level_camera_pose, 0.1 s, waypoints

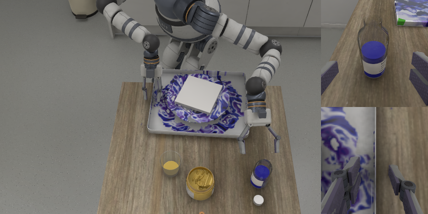R -101 1160 928, -5 90 -44, -99 0 11, 44. L 284 1087 604, 0 50 -86, -100 0 0, 105. Camera 1194, -5 80 60, 100 6 0
R475790482495590456401500511044 L571772401500550414400500500105

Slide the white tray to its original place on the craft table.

R475790482496590456401500511004
